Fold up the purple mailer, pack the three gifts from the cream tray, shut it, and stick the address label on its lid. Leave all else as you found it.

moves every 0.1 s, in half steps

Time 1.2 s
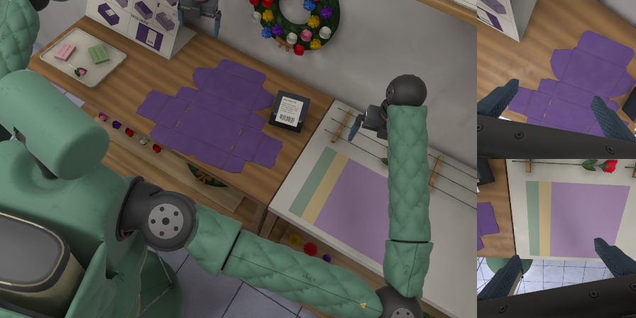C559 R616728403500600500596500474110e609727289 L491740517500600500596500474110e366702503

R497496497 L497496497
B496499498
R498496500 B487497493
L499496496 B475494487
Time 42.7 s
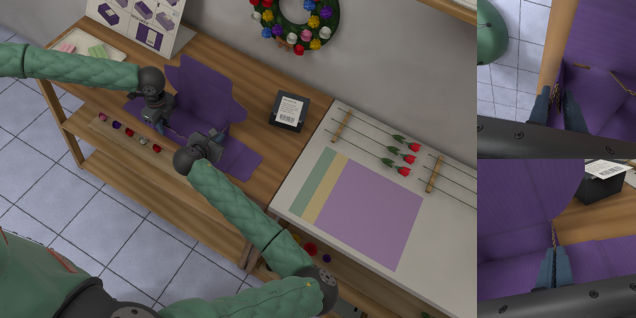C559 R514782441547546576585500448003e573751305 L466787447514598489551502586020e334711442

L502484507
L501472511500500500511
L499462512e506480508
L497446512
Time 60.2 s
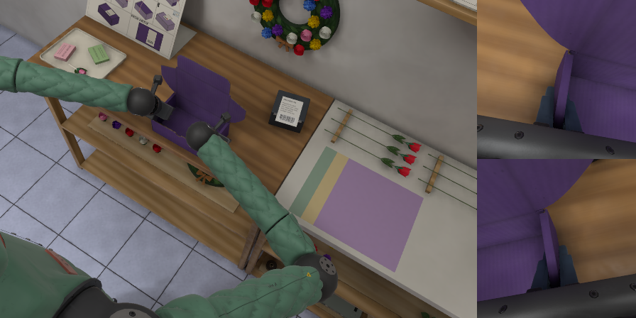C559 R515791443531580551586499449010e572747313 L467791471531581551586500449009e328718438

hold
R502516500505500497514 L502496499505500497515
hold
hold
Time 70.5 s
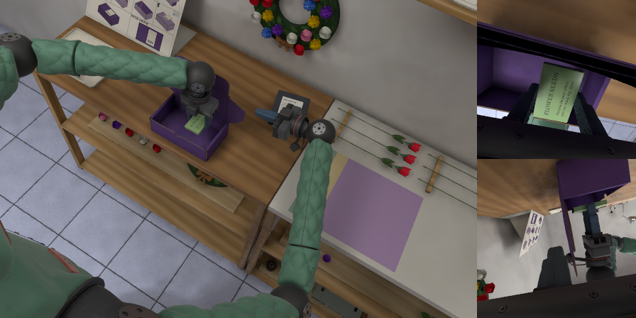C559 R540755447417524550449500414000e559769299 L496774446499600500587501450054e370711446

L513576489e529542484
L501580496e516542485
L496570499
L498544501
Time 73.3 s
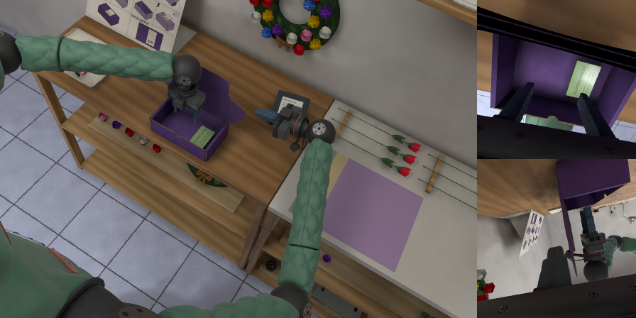C559 R540755447417524550449500414000e559769299 L481772454500600500587500451068e358709447

L379498565498496500500e401488492
L384498562500496500500e408486490
L384496560500496500500
L383496564500496500500
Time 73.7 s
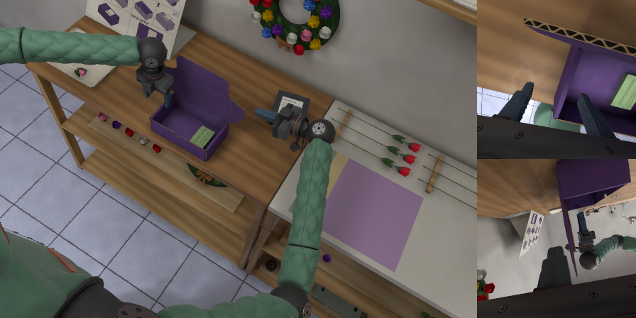C559 R540755447417524550449500414000e559769299 L456772468501600500588499453068e335705444

L389498565500496500503
L390498572501494502500e433484481
L391498574501494502500e442480484
L393498575500494500500
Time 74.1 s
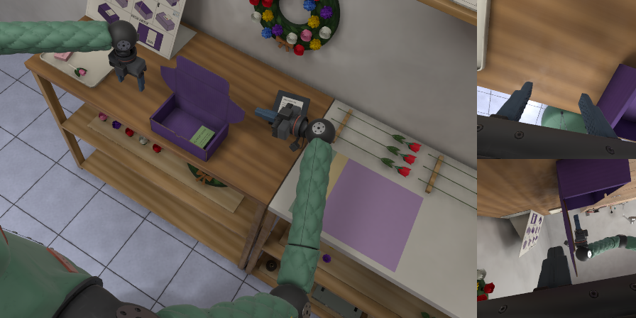C559 R540755447417524550449500414000e559769299 L433773483500600500590500457071e317701439

L393500576500494500500
L393498575500494500500
L395498573500494500500e466490486
L393498576502494500500e468488486
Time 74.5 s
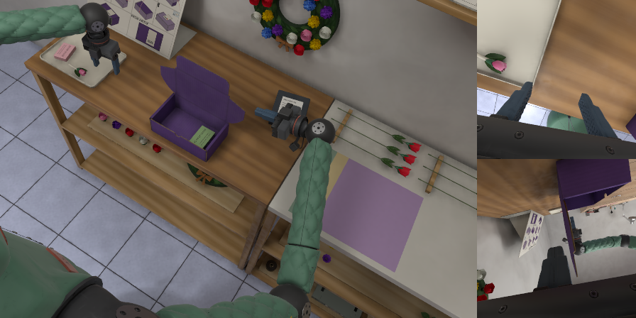C559 R540755447417524550449500414000e559769299 L410773500501600499592499461071e304698434

L397498574502494500500e480492491
L393498575501494502500e483496492
L395498573500494500500e487498493
L393498576500494500500e495500497
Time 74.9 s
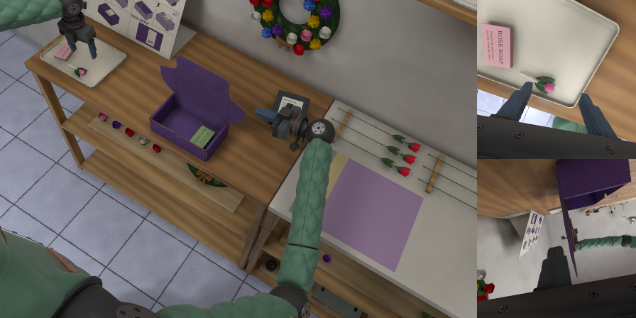C559 R540755447417524550449500414000e559769299 L387774517501600499594499465071e297696430

L395498575502496500500e500500500
L400502570502496500500e507502504
L408508564501494502500
L428524550
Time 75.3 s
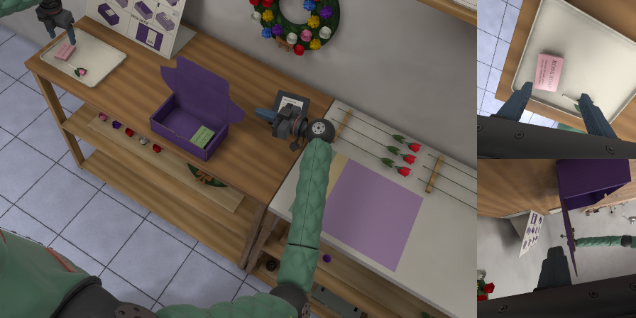C559 R540755447417524550449500414000e559769299 L366776532500600500595500468071e294695429

L463552526
L488552507
L498526500
hold
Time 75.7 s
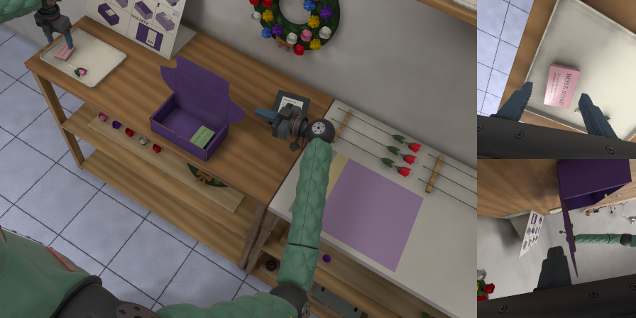C559 R540755447417524550449500414000e559769299 L362784535500600500595500469071e296699430

hold
hold
hold
L503496497
L505496495
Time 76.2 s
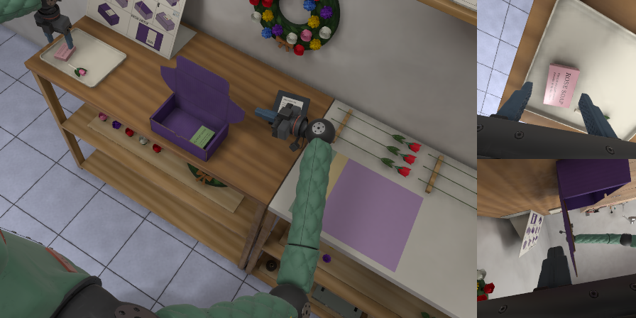C559 R540755447417524550449500414000e559769299 L362784535500600500595500468071e296698430

hold
hold
hold
L503514497500498498500
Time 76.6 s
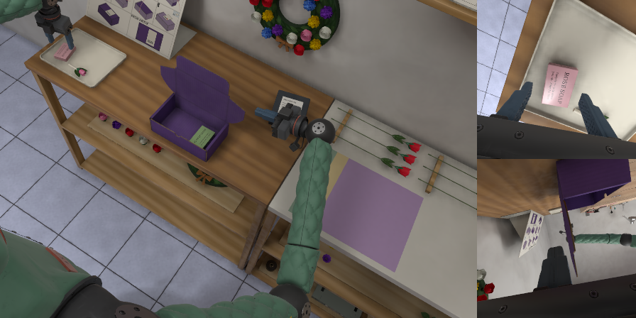C559 R540755447417524550449500414000e559769299 L363784534500600500595500468071e296699430

L503532495
L506542493500498500500
L506538493500496500500e530520513
L504522493
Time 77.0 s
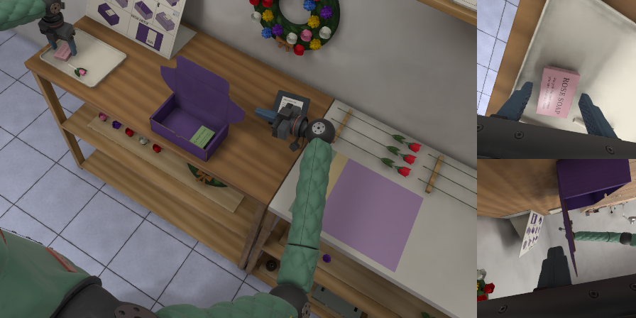C559 R540755447417524550449500414000e559769299 L364793534500600500596500470071e298702430

hold
hold
L500496498500500500497
hold
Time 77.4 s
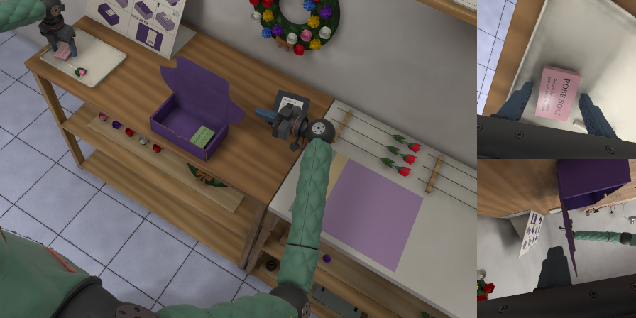C559 R540755447417524550449500414000e559769299 L364794533500600500596500471071e298702430

hold
L500496498500500500497
hold
L499494496500500500497
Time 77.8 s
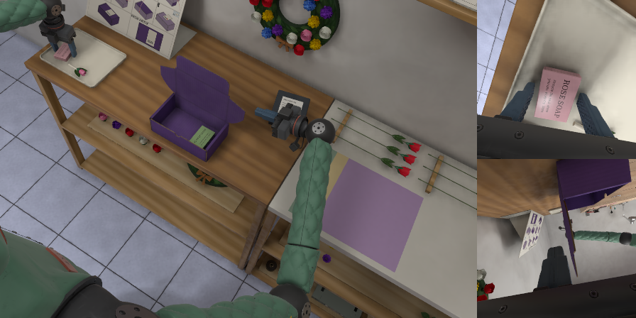C559 R540755447417524550449500414000e559769299 L364794534500600500596499471065e298702430

hold
L500496498500500500497
hold
L501496496502500500497
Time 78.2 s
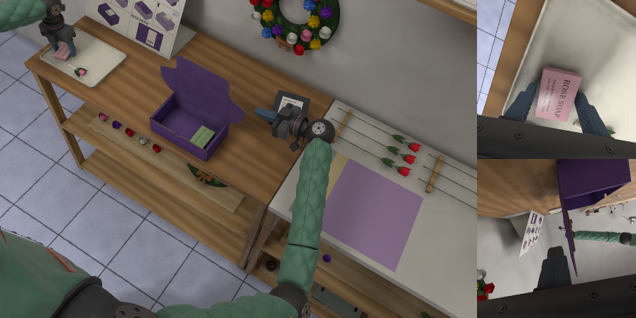C559 R540755447417524550449500414000e559769299 L364794534500600499596499471059e298702430

L501494496
L500494498500500500497
hold
L500496498500500500497
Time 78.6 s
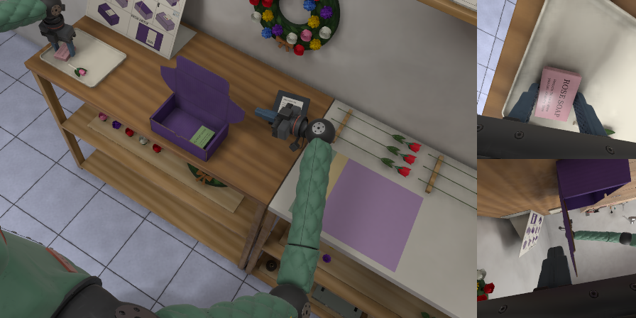C559 R540755447417524550449500414000e559769299 L364794534500600500596500471053e298702430

hold
L501496496500500500497
hold
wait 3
L501462496
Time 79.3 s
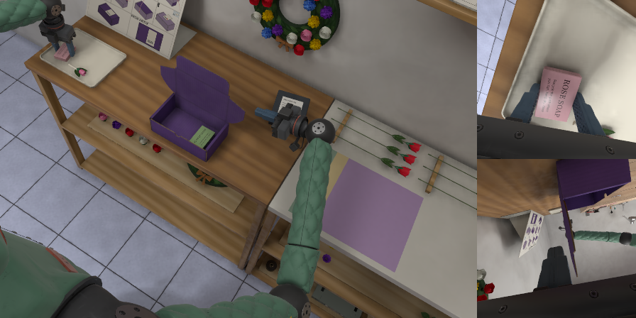C559 R540755447417524550449500414000e559769299 L364794534500600500596500471050e298702430

L509430490
L538430470500502500500
L571450447500506500500
L593468432500506500500e519496513
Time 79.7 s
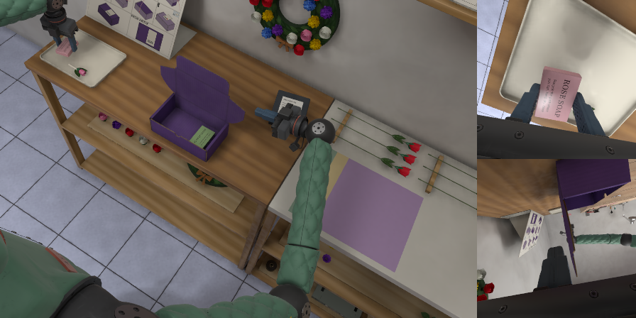C559 R540755447417524550449500414000e559769299 L372782528500600500595500469050e295698429

L603478426500506500500
L608482422500506500500
L611480418500506500500
L606480419500506500500e544510523
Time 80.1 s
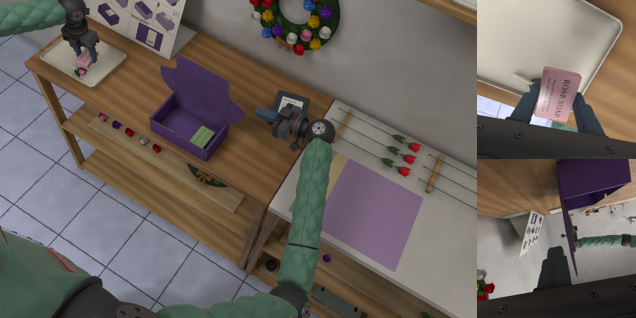C559 R540755447417524550449500414000e559769299 L394778512500600500594500465050e298698431

L606480419498508500500e548510524
L609480418498508500500e553514526
L611482418500506500500e561518527
L610482420500506500500e565516528
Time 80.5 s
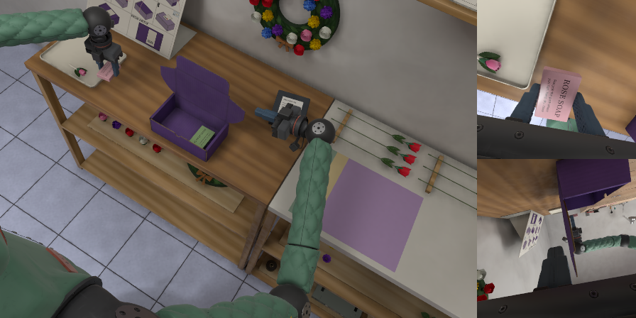C559 R540755447417524550449500414000e559769299 L417775495500600500592500460050e306699435

L608482420498506500500e571514530
L606482421500506500500
L608480420500508498500
L612484423500508498500
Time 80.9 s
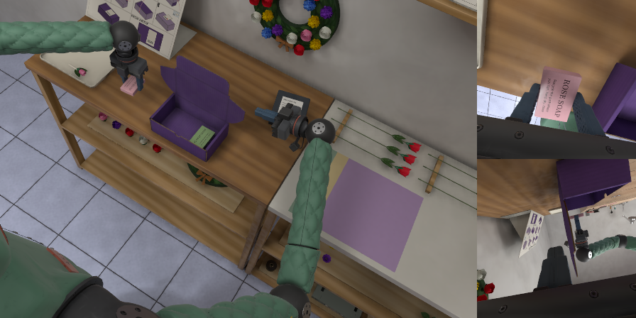C559 R540755447417524550449500414000e559769299 L440772478500600500590500456050e319702440

L613490425498506500500e600522527
L614494429498506500500e609516527
L620498433500506500500
L617502436500506500500
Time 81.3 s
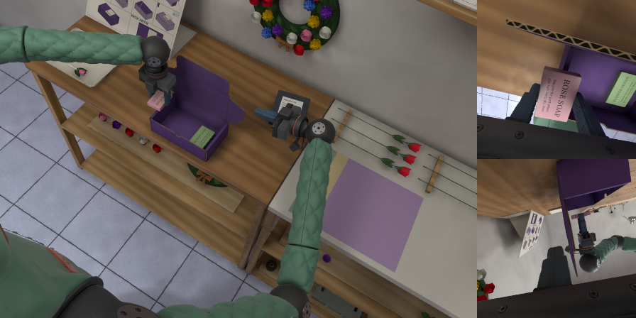C559 R540755447417524550449500414000e559769299 L465771463500600500588499452050e340705445

L608506440500506500500
L582528452
L546554470e559532496
L518576486e535534492
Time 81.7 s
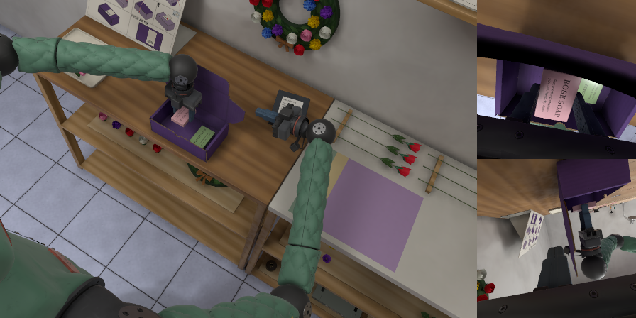C559 R540755447417524550449500414000e559769299 L483778453500600499586500449050e357711446

L502580499
L496572499
L498550500
L498522500
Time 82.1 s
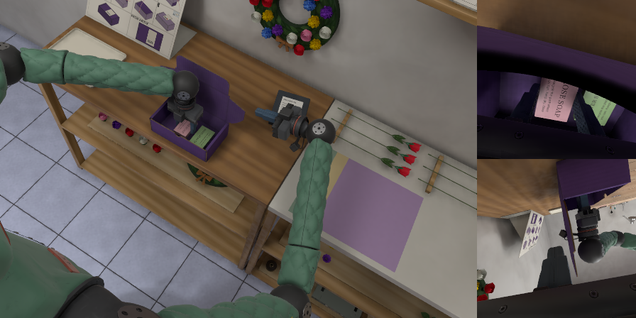C559 R540755447417524550449500414000e559769299 L483793453500600499586500449050e358718444

hold
hold
hold
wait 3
L496498499
